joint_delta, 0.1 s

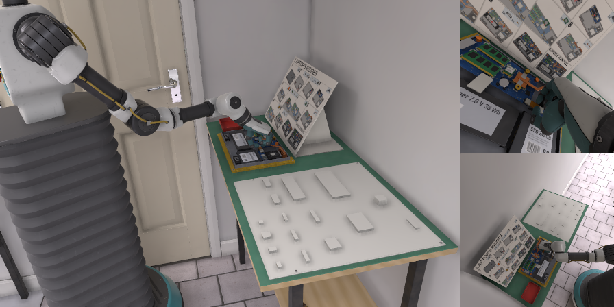R joints 33 -4 54 -24 -55 35, 621 -235 22, 1 0 -100, 90 -43 1, 0, tips 17 35 107, 19 57 108, 6 43 74, -10 40 66, -21 39 60. Torso joints 436. Base. Camera -144 -1198 642, 49 74 -46, 81 -58 -7

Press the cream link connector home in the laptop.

R501501485497512506500t500501500i500500500m500500500r500500500l500500500 B500500500
